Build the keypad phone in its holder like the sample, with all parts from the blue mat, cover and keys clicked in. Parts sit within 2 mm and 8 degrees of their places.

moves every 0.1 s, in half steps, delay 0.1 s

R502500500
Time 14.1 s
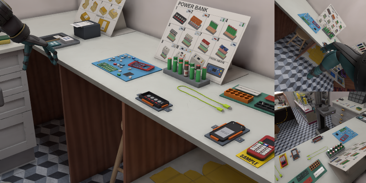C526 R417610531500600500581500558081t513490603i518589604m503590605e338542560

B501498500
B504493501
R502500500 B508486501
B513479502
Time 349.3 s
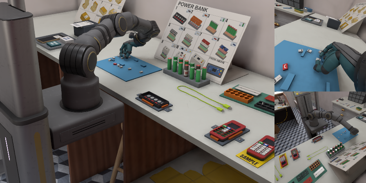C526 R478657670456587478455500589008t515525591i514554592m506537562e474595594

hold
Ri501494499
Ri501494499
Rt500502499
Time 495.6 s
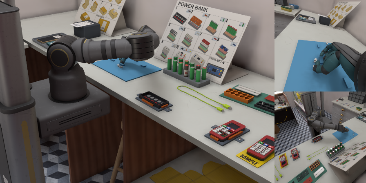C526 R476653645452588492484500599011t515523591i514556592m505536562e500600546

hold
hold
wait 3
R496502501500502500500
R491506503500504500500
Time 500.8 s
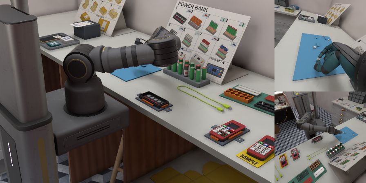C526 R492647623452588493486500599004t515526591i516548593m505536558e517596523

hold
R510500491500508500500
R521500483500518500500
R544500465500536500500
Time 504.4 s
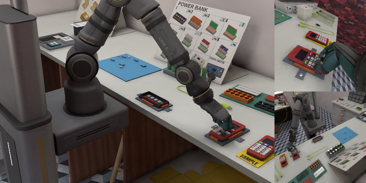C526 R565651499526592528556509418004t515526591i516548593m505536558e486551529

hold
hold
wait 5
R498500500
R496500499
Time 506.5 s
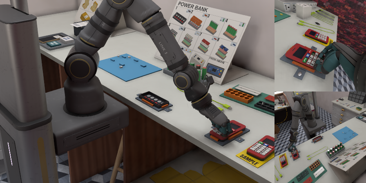C526 R565654498529591529556509417004t515526591i516548592m505536558e487551525

R498498500513502462500
R498498502511502461500
R498498502509500471500
R497500504505500481500
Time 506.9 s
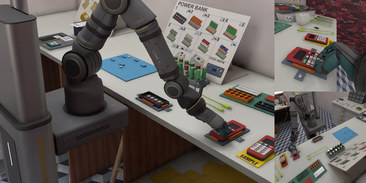C526 R565654498546582534556503417004t515525591i516547592m505536558e484552513

R500500502
hold
hold
hold
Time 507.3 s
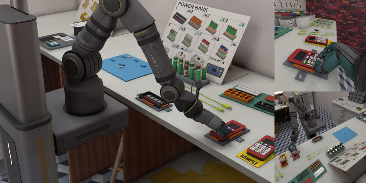C526 R565654498551578536556501417004t515525591i516547592m505536558e484552510

hold
hold
hold
R502502502
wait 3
Rt500502499i500498499
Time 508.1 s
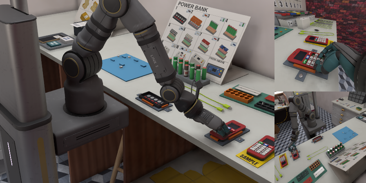C526 R565654498551578536556501417004t515525591i516547592m505536558e484552510

Rt500499500i500499500
Ri500501500
Rt500498500i500502500
Rt500497500i500503500
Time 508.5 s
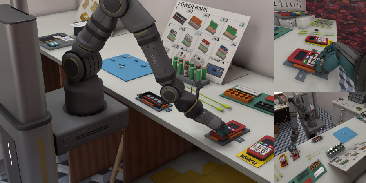C526 R565654498551578536556501417005t515525591i516548593m505536558e484553510

Rt500496500i500504500
Rt500496501
hold
Rt500498501
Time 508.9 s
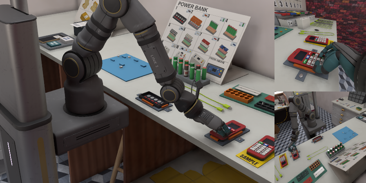C526 R565654498551578536556501417010t515521591i516552592m505536558e484553510

R500498500t499498500
R500498500495500505500
R502496502487500518500
R504496503479500529500t500501500
R503496505474498536500
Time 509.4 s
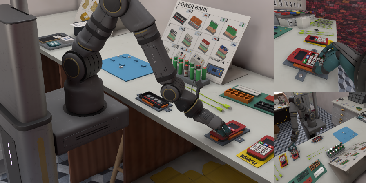C526 R565654498549580534556501417013t515519591i516552592m505536558e484552511

R503496507473498538500
R501498506476498536500t500501500i500501500m500500501
R505496509478500533500t499501500
R507492507484500522500
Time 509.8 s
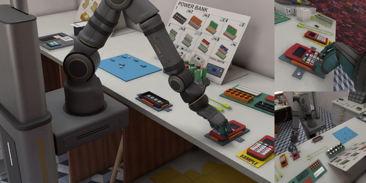C526 R564655498531592523556501417011t516521591i516552592m505536558e487551525

hold
Rt498499501
R502496500t499503500i499496499m500500504
R500498500498500500500t500505500i500494499
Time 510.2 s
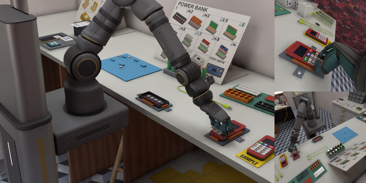C526 R565654499522596517556501417011t515522591i516553592m505536558e489554539

R500500500i500494499
Rt500504500i500495500
Rt500503500i501495500
Rt500503500i501495500
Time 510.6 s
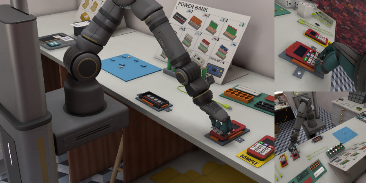C526 R565654499523596516556500417003t515526591i515547592m505536562e489554539

Rt500504500
Rt500505500
Rt500505500
R502502500t500505500
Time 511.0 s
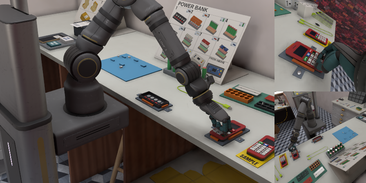C526 R565654499523596516557500417000t515531591i516542592m505536562e489554539

R502504500t500503499
R502508500t500502498i500497498m500500499
R500512500t500502498m500500498
R500514500m500500497
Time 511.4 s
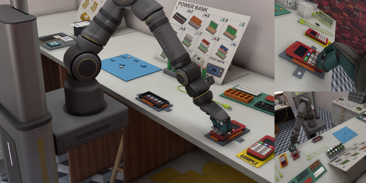C526 R565654499523596516557500418000t514533591i516543592m505536562e490554539

R500516502t501505498i501495497m500500497
Rt501508497i501493496m500500497
R502514502t501508497m500500497
Ri501493496
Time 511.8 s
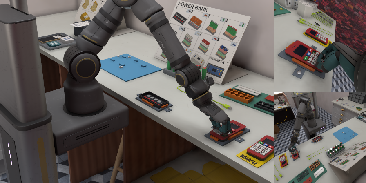C526 R565655498523596516556500417000t515533589i517542591m505537559e490554538

Rm500500497
hold
Rm500500498
Rm500501498
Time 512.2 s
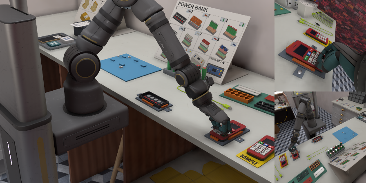C526 R565655499523596516557500418000t514534589i517541590m505537555e490554538

R500504500
R500498500
R502492500t501504499i500498498m500500502
R501486504t500498500i499505500m500499506
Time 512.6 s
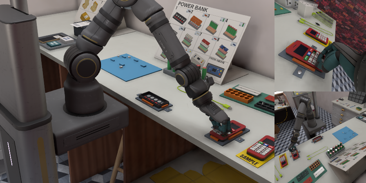C526 R565655499523596516557500418000t514534589i516541591m505538553e490554538

R497476516500498500500t501493501i499510501m500498506
R492470535500498498500i499509501m500500506
R485470564500496498500t500495501m500500504
R480474592503494496500m500500502
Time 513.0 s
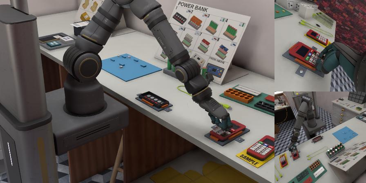C526 R564652501523596516557500418003t515528590i515551592m506536561e488554542

R474482619503492496500m500500501
R469490635503490496500
R463496646503490496500
R462498650503490496500
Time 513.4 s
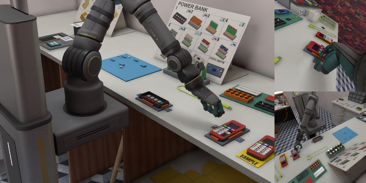C526 R560649519524595518561500420005t515527590i515552592m506536562e479553554

R460500651503488496500
R458500651505488497500
R456500651505488497500
R455498649505486497500
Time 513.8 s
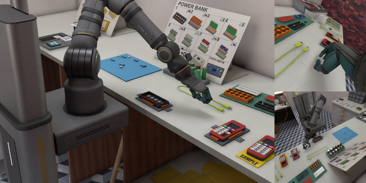C526 R554649542525595521565500424005t515527590i515552592m506536562e465559571

R451498648505486497500
R449500646505484497500e385570545
R445500645505484497500e387572532
R441500642505484497500e393568518
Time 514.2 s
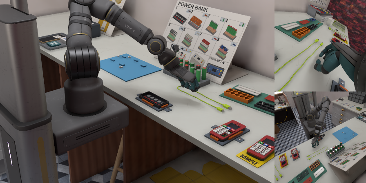C526 R546649565525594525570500429005t515527590i515552592m506536562e447569581

R438500642505482497500
R434500639505482497500
R432500639504480499500
R428500638504480499500
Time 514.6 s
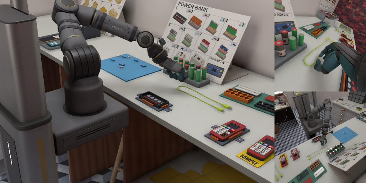C526 R537648587524592529577500436005t515527590i515552592m506536562e431579583

R424500635504480499500
R421500633505478497500
R417500632505478497500
R415500630504476499500e454538482
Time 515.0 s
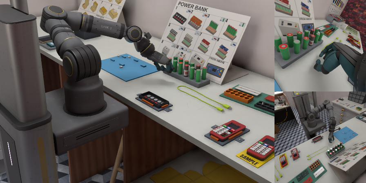C526 R525648609523591534583500444005t515527590i515552592m506536562e420586581

R411500629504476499500
R409500629504474499500
R405500628506474499500
R404500626506472499500
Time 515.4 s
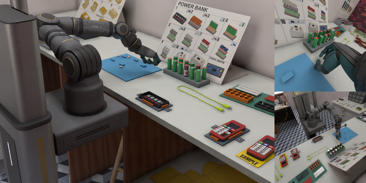C526 R511648629519591538590500456005t515527590i515552592m506536562e414592578

R402500625506472499500
R398498625506472499500e490526498
R396498624506472499500e494530501
R396500622506470499500e501528506
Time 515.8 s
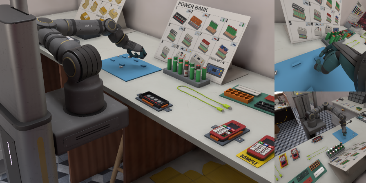C526 R495648649514589543595500469005t515527590i515552592m506536562e411596577

R397504616506470499500e506528511
R404508610504472499500e514524515
R418514592504476501500e517526519
R435520572504482501500
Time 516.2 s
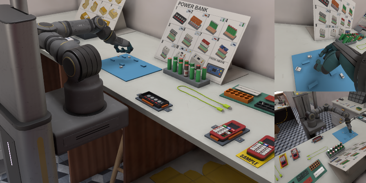C526 R479649667508588547599500484005t515527590i515552592m506536562e411601578

R457520548504488501500
R477516527
R490510512
hold
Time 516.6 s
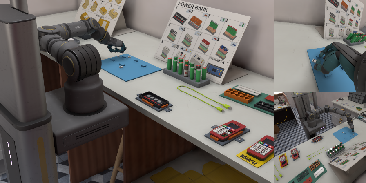C526 R472652675505587548599500490005t515527590i515552592m506536562e414604580

hold
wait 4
R505498497
hold
hold
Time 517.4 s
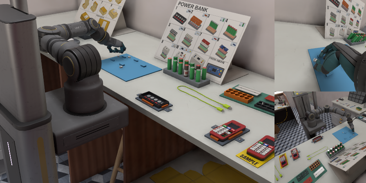C526 R472652676505587549600500490005t515527590i515552592m506536562e414605580

hold
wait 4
R503504507
R506510513500502502500
R508516515
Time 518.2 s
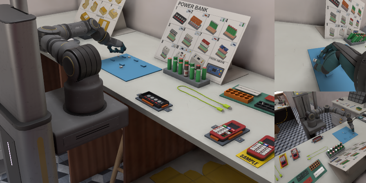C526 R472653676505587549600500490005t515527590i515552592m506536562e414605580

R508520514
R507518509500502500500
R505516505
R504512503
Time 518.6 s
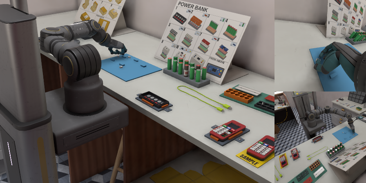C526 R473656678505587548599500489005t515527590i515552592m506536562e417606582

hold
hold
hold
Rt500503500i500497500
Rt500505500i500495500
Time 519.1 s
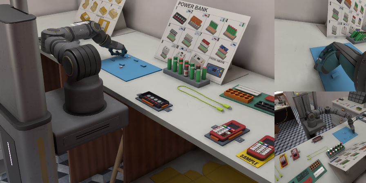C526 R473657678505587548599500489005t515527590i515552592m506536562e417608583

Ri501495500
Rt500503500i501494500
Rt500498500i500499499
Rt500501499i500497498m500500499
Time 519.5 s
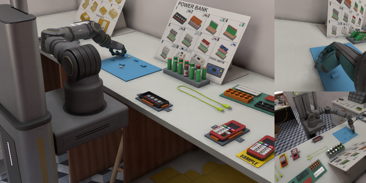C526 R473657678505587548599500489000t515530591i516548593m506536562e417607583

Rt500501498m500500498
Rt500503498m500500497
hold
Rm500500498
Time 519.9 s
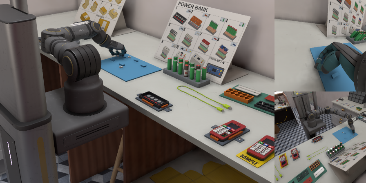C526 R473657678505587548599500489000t514529590i515547592m506536560e417608583

Rm500500498
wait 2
R502496498
R502492498
R502486498
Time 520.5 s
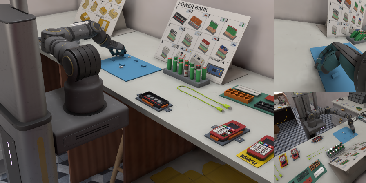C526 R473657678505587548599500489000t514529590i515547592m506536558e417607583

R500480498
R502470498
R505460495
R513450484500498500500
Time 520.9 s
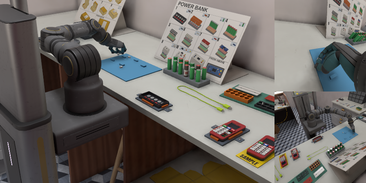C526 R473654678505587548599500489000t514529590i515547592m506536558e417606583

R525446470498496502500
R542450446498492502500
R557458426495490503500e476438472
R571470406493488503500
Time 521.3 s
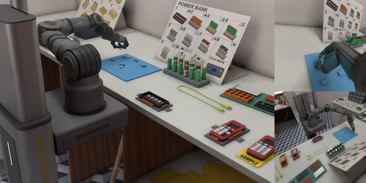C526 R477646673503588548600501491000t514529590i515547592m506536558e415600581

R581480394491488503500
R586492385489486502500
R587498381488486502500
R587500381486486502500
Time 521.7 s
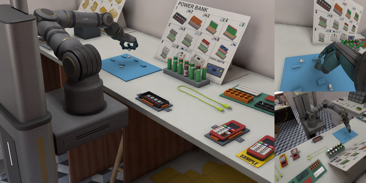C526 R489643657499589545600502499000t514529590i515547592m506536558e413588576

R587500381483486503500e550406478
R587500381481486503500
R585500381481486503500
R583500378482486501500
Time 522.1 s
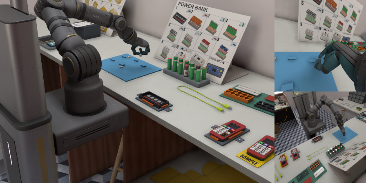C526 R502643639494593537600504506000t514529590i515547592m506536558e420572572

R583500378484486501500
R582500378484484501500
R582500378486484502500
R578500375488484500500
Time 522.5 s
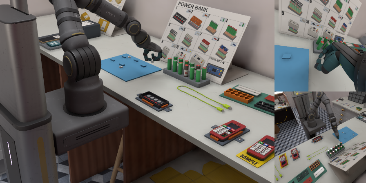C526 R514643620491596528599505513000t514529590i515547592m506536558e434558567

R576500375490486500500
R574498377492486501500
R571500382494486501500
R566500387496488501500
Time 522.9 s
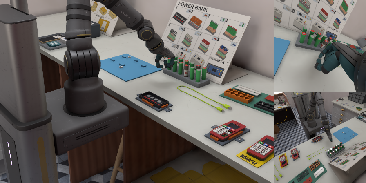C526 R526643601489597522598507521000t514529590i515547592m506536558e450548555

R560498395498488502500
R558496396500490502500e547490449
R556498396502490502500e538496468
R559498388504488503500
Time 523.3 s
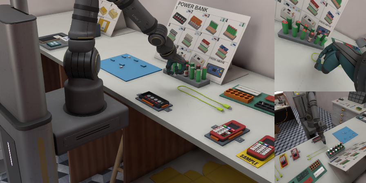C526 R535643584486597520596508527000t514529590i515547592m506536558e462544544

R563500381505486505500
R564500371505486505500
R565500367507486505500
R563500365509486506500
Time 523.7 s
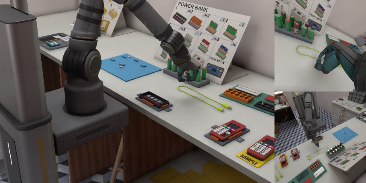C526 R544643566482596521594510534000t514529590i515547592m506536558e468545542

R564500363509486506500t501503499
R562500362511486508500
R560500360511486508500
R558502360509486508500e608564476
